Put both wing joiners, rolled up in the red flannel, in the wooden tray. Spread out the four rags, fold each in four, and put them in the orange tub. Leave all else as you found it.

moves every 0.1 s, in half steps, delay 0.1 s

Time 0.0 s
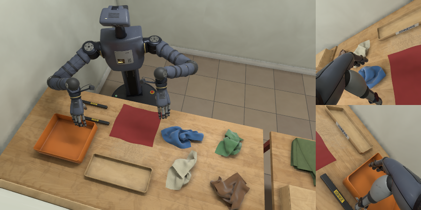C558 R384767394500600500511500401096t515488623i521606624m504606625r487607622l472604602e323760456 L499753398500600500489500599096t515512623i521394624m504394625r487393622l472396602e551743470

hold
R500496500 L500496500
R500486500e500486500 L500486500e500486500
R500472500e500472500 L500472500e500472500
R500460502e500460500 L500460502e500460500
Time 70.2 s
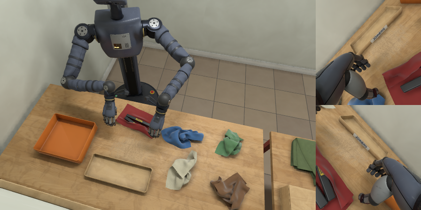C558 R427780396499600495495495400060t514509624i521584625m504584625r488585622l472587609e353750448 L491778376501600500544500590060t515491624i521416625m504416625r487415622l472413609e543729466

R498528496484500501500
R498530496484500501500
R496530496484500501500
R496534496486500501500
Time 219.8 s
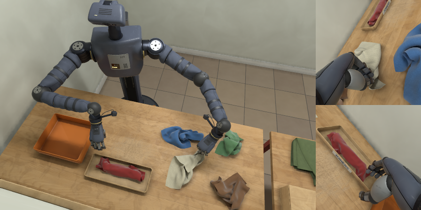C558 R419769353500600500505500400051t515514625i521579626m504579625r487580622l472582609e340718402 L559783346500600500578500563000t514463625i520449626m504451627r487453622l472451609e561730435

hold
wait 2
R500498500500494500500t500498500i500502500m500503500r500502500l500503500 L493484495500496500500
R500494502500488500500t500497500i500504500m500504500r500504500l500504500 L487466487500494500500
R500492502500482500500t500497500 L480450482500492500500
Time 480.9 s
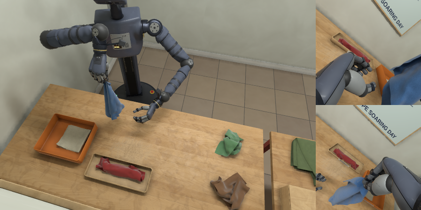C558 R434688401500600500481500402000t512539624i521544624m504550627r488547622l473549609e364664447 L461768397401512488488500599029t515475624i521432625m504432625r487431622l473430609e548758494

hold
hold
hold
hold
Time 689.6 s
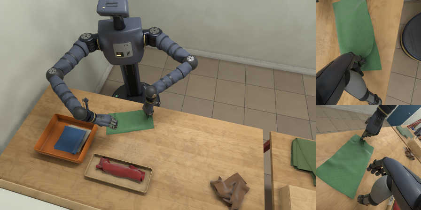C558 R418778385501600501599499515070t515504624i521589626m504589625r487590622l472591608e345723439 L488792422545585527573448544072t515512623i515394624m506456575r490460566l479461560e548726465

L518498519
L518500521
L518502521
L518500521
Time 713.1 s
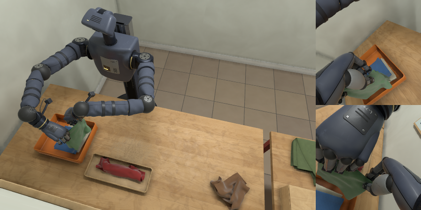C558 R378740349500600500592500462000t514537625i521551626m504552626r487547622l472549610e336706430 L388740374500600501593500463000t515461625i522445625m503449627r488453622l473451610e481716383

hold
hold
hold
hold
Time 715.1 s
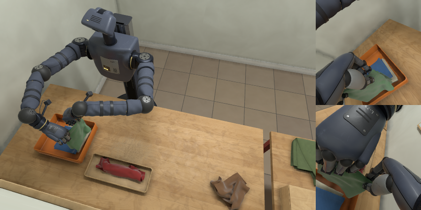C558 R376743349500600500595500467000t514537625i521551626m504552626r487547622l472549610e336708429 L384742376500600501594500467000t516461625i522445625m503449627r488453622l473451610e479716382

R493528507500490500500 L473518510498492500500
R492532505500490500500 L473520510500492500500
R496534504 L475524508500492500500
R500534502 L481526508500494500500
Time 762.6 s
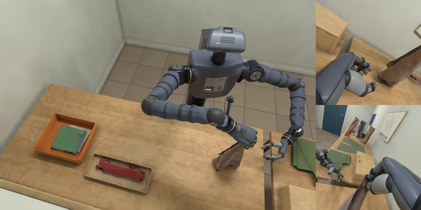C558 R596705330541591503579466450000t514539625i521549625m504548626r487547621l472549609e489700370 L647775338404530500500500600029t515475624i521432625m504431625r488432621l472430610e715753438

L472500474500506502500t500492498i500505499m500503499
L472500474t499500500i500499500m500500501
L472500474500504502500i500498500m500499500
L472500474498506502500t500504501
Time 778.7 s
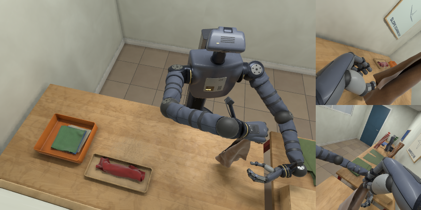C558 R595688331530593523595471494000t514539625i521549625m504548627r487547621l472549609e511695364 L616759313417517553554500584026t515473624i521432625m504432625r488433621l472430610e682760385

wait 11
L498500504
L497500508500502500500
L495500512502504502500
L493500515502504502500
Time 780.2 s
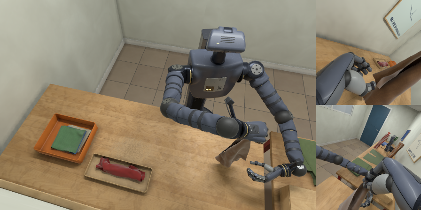C558 R595688331530593523595471494000t514539625i521549625m504548627r487547621l472549609e511695364 L615759314417517554554500584026t515473624i521432625m504432625r488433621l472430610e682760386

L491502517500504502500
L489502515500504502500
L487500513e507500505
L485500513
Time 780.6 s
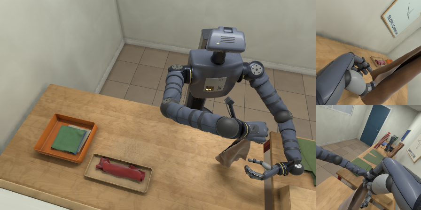C558 R595688331530593523595471494000t514539625i521549625m504548627r487547621l472549609e511695364 L613759317419515556557500582026t515473624i521432625m504432625r488433621l472430610e682762387

L485498511
L485500509
L485500509
L487500507
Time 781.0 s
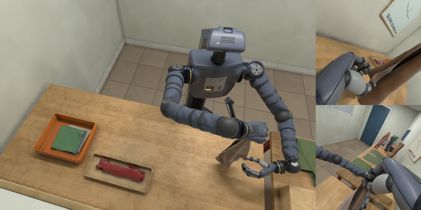C558 R595688331530593523595471494000t514539625i521549625m504548627r487547621l472549609e511695364 L610759319419515556557500582026t515473624i521432625m504432625r488433621l472430610e684762388

L491500507
L492500505
hold
hold
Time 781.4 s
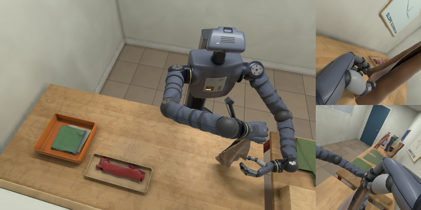C558 R595688331530593523595471494000t514539625i521549625m504548627r487547621l472549609e511695364 L608759320419515556557500582026t515473624i521432625m504432625r488433621l472430610e684763389

hold
L500500502t500496500i500504500m500504500r500504500l500505500
L500500504
L500500504t500496500i500504500m500504500r500504500l500506500
L498500504t500496500i500504500m500504500r500504500l500506500
L499500506i500504500m500504500r500504500l500506500
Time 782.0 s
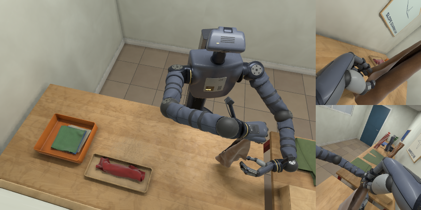C558 R595688331530593523595471494000t514539625i521549625m504548627r487547621l472549609e511695364 L608759321419515556557500582019t515470624i521436625m504436625r488436621l472435610e684763389

L501500506t500497500i500504500m500504500r500504500l500506500
Lt500496500i500505500m500505500r500504500l500506500
L502500504i500505500m500505500r500504500l500506500
Lt500496500i500505500m500505500r500504500l501506499
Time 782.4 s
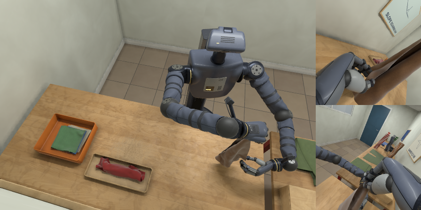C558 R595688331530593523595471494000t514539625i521549625m504548627r487547621l472549609e511695364 L608759322419515556557500582010t515466624i521441625m504441625r488441621l472443610e685764390

L502500504t500496500i500505500m500505500r500505500l501506499
Lt500496500i500505500m500505500r500505500
L502500502t499496500i500505500m500505500r500505500
L500498502t500495500i500506499m500505500r500505500
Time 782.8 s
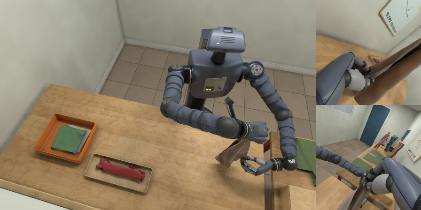C558 R595688331530593523595471494000t514539625i521549625m504548627r487547621l472549609e511695364 L608759323419515556557500582000t515461624i521447626m504448625r488447621l473450609e685764390

Lt500494500m500504500r500505500
Lt500492499r500503500
Lt501491497i499506498m500503498
Lt502484494i498510496m500505497
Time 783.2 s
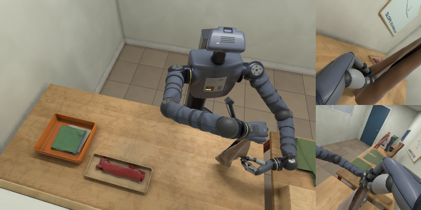C558 R595688331530593523595471494000t514539625i521549625m504548627r487547621l472549609e511695364 L608759323419515556557500582000t515461626i522448626m504451627r487453622l473451609e686764391

Lt502479492i498513495m501506497
Lm501506497
hold
hold
hold
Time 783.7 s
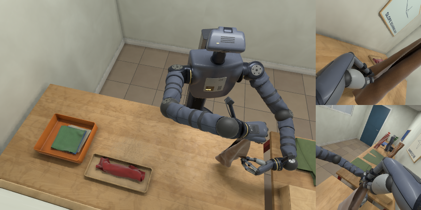C558 R595688331530593523595471494000t514539625i521549625m504548627r487547621l472549609e511695364 L608759323419515556557500582000t514461625i521449626m504451626r487453622l473451609e686764391

hold
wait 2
R496500502496500500500 L504494502498498498500
R492500503494498503500 L506488503497496494500
R488498503490496503500 L508482505495494490500
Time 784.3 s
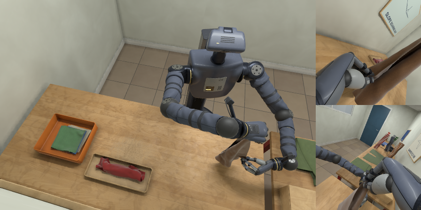C558 R595688331530593522595471494000t514539625i521549625m504548627r487547621l472549609e511695364 L609759323418516556556500583000t514461625i521449626m504451626r487453622l473451609e686763391

R488498503488496503500 L509480507495492488500
R486498503486496505500 L513478507495490488500
R486500503484494505500 L513478507493490489500
R484500503484494505500 L513476507493490487500
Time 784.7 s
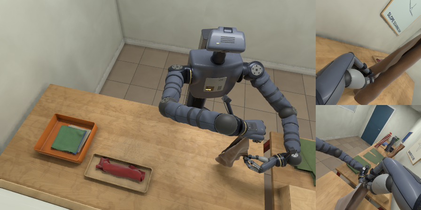C558 R592688331527595515596473499000t514539625i521549625m504548627r487547621l472549609e509694365 L611755324417524550552499586000t514461625i521449626m504451626r487453622l473451609e691760393

R484500505486496505500 L511476507495490486500
R484500505486496505500 L511476507495490488500
R484500503486494505500 L511476507493490489500
R484500503484494503500 L512476505493490487500e525466512
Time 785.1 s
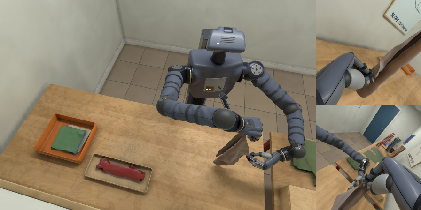C558 R588688332523597506597477505000t514540625i521549625m504548627r487547621l472549609e507693366 L613750325416534543545498589000t514461625i521449626m504451626r487453622l473451609e697755396

R486500503484496503500 L512476505493490487500
R486500503486496505500e485490509 L511474507493490487500
R484498505486494505500 L511476507495490486500
R484500505486494505500 L511478507495490488500
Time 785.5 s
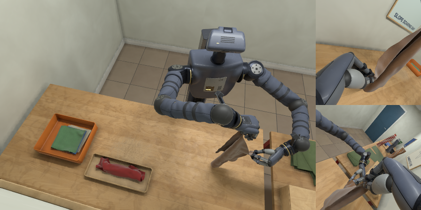C558 R585688332519598496598481511000t514540625i521549625m504548627r487547621l472549609e503692367 L616746326417544534538499593000t514461625i521449626m504452626r487453622l473451609e702748399

R484502503486496505500 L511478507493490489500
R484500503486496505500 L509476507493492487500
R484500503484494503500 L507476507493492487500
R486500505484494503500 L505478510493490489500
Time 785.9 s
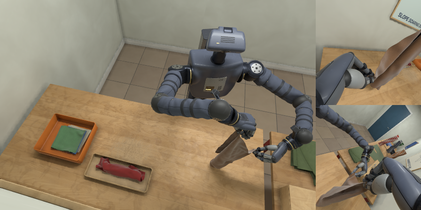C558 R582688332516598486598486517000t514540625i521549625m504549627r487547621l472549609e500692368 L618741327420553526531500595000t514461625i521449626m504452626r487453622l473451609e705743402

R486502503486496505500 L505480510491490489500
R484500503486496505500 L503480508491492489500
R484502503486494505500 L501482508491492489500
R482504506486494505500 L499482510491490487500
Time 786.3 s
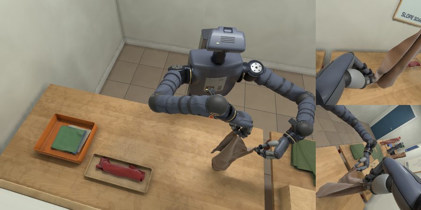C558 R579689332514596476597492521000t514540625i521549625m504549627r487547621l472549609e497692370 L619737328423561517524504597000t514461625i521449626m504452626r487453622l473451609e707739404

R478504504486492505500 L499482510493490487500
R476506506489490507500 L499480510493492489500
R476508506491490507500 L501480510491492489500
R476510504493488507500 L501482510491492489500
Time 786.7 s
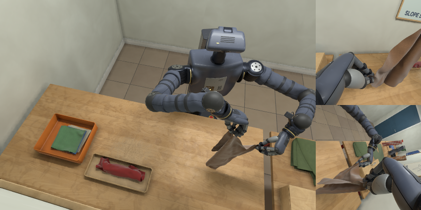C558 R574690333511594467596498528000t514540625i521549625m504549627r487547621l472549609e494692371 L619733330428569508518507598000t514461625i522449626m504452626r487453622l473451609e709735405

R474512504495488507500 L499482510491490489500
R472514506495488508500e483504508 L499482508491490487500
R472514506495488508500e485502507 L499480508491492487500
R472512506495486508500e486506505 L499480510491492489500
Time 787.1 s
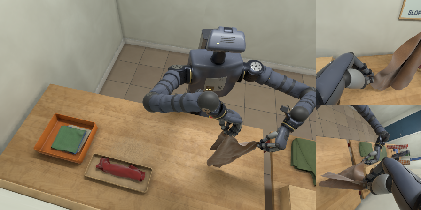C558 R568692334510593463593505536000t514540625i521549625m504549627r487547621l472549609e490694372 L620730332434576498512513598000t514461625i522449626m504452626r487453622l473451609e709731405

R472512504495486508500e484508505 L499482510491490489500
R474512504495486507500 L501482510491490489500
R474514506495488507500 L499482510491492489500
R474514506495488508500 L499482510491492489500
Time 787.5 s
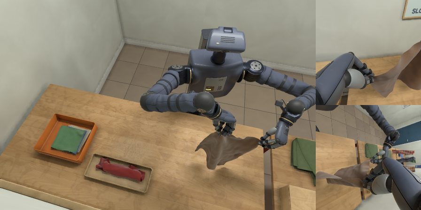C558 R563695335508591460589511545000t514540625i521549625m504549627r487547621l472549609e487695373 L620726333442580489507519598000t514461625i522449626m504452626r487453622l473451609e709728405

R476514506495486508500m500493496 L499482510493492487500
R480516506497486508500 L497482510493492487500
R482518506497488508500 L497482510491492487500
R484520505497488508500 L495484512493492487500
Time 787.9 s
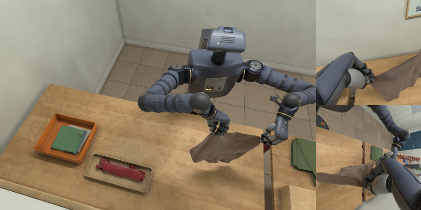C558 R558698336507590458583518553000t513540625i521549625m503549626r487547621l472549609e484697373 L620722335450585480503524597000t514461625i522449626m504452626r487453622l473451609e708725403

R484520505497488508500 L495484514493492487500e493476491
R486522505497488510500 L495482514493492487500
R488522505497488510500 L495482512493490487500
R488522505497486508500 L495484512495492486500
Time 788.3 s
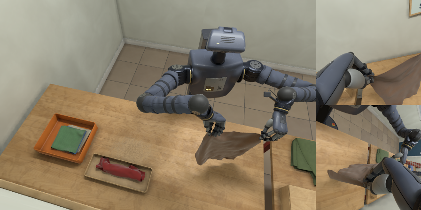C558 R554703337505590456576525560000t513540625i521549625m503549626r487547621l472549609e483699374 L619719338460588472500530595000t514461625i522449626m504452626r487453622l473451609e707720401

R486522505497486508500 L495484514495492486500
R486522505497488508500 L495484514495492486500
R488520505497488510500 L493484515493492487500
R490518505499488508500 L495486512493492487500
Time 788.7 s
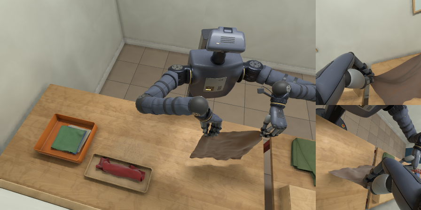C558 R551707338504589454568531566000t513540625i521549625m503549626r487547621l472549609e481701374 L619715340471590466497534594000t514461625i522449626m504452626r487453622l473451609e704715397

R492518505499490506500e492502505 L497486510495494488500
R492514505499492506500 L497490508497496492500
R494508505498494504500 L497494506497496494500
R498504502 L498496504498498496500
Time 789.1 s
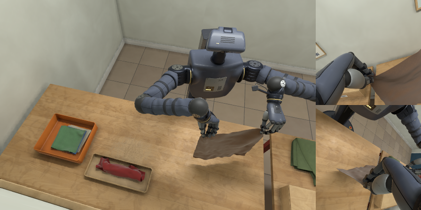C558 R549711339503588453561536570000t513540625i521549625m503549626r487547621l472549609e480702374 L618712342480590462495538592000t514461625i522449626m504452625r487453622l473451609e701711395

hold
hold
hold
hold
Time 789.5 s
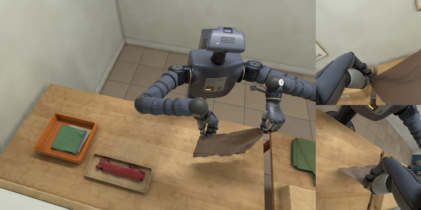C558 R549712339503588452560537571000t513540625i521549625m503549626r487547621l472549609e480702374 L618712343482590461495539592000t514461625i522449626m504452625r487453622l473451609e700710394

B500500501
B499500505
B497500513
B494500522
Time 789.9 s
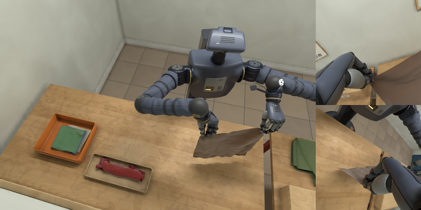C558 R550712339503588453560536571000t513540625i521549625m503549626r487547621l472549609e481702374 L619712343482590461495539592000t514461625i522449626m504452625r487453622l473451609e700710395

B492500531
L504498504 B490500539
R502500502 B488500546
R502500500 B486499553
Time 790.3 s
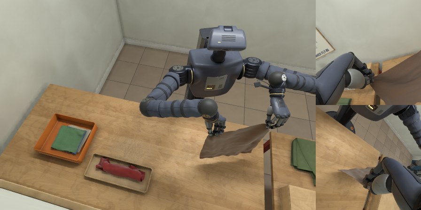C558 R560712340507588453554536576000t513540625i521549625m503549626r487547621l472549609e488702369 L628712350486590459487539591000t514461625i522449626m504452625r487453622l473451609e705710409

L500500502 B485499559
R502498502 B484499564
B482499569
L500500502 B481499574
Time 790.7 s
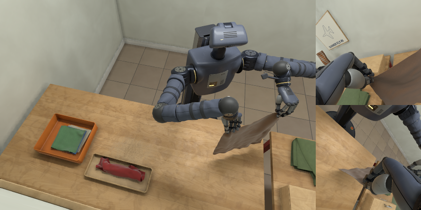C558 R580712344515588455540536584000t513540625i521549625m503549626r487547621l472549609e504702361 L646712366493590457471539587000t514461625i522449626m504452625r487453622l473451609e711710437

B480498578
B479498581
R500500502 L500498502500498500500 B479498582
B479498582
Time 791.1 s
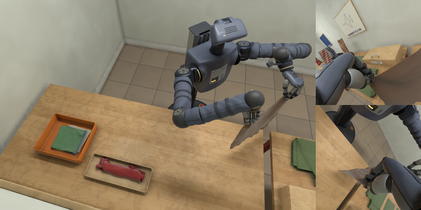C558 R606712356525588460519536591000t513540625i521549625m503548626r487547621l472549609e528702354 L665712393503590457452539578000t514461625i522449626m504452625r487453622l473451609e712710477

B479498583
B478498582
B479498581
B480498579
